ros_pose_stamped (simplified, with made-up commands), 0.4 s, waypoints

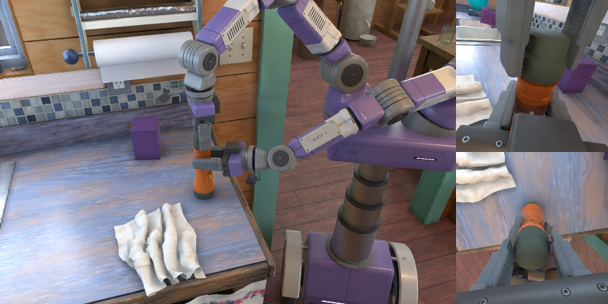R 328 -541 1102, 0 0 -100, -90 -43 0, 54. L 328 -549 1039, -6 -99 -14, -100 6 0, 43. Camera 1142 -346 1676, -79 -12 -59, -16 99 0
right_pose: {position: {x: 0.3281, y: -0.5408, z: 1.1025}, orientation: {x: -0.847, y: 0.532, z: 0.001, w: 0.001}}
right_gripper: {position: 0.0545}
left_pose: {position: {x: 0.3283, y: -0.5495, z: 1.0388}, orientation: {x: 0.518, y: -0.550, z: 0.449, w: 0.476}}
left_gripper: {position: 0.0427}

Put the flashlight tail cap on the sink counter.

right_pose: {position: {x: 0.3282, y: -0.5408, z: 1.0981}, orientation: {x: -0.845, y: 0.534, z: 0.001, w: 0.001}}
right_gripper: {position: 0.0145}
left_pose: {position: {x: 0.3286, y: -0.5491, z: 1.0387}, orientation: {x: 0.520, y: -0.548, z: 0.449, w: 0.478}}
left_gripper: {position: 0.0331}
